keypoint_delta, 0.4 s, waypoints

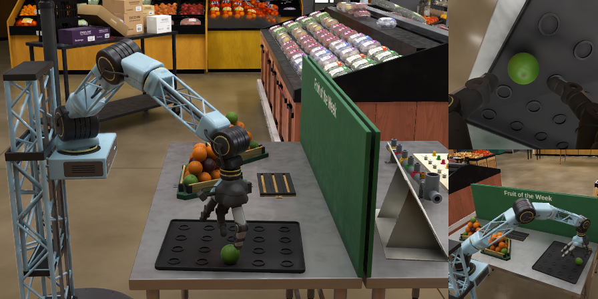R 14 754 1685, 0 100 0, -43 0 90, 67, tips 0 -46 176, 30 125 157, 0 44 179, -30 124 157. Base. Camera 845, 0 28 96, 100 1 0

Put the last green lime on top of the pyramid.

R500513500498500504502501495t500502500i500500500m500498500r500500500 B500500500
